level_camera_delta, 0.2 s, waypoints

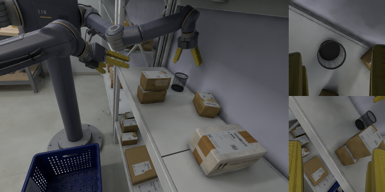R -90 242 560, 59 53 61, 80 -47 -37, 110. L 290 235 740, 34 93 13, 77 -20 -60, 110. Camera 1395, 9 56 82, 99 -15 0

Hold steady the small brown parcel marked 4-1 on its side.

R518509500516514498500 L517496476507527494501
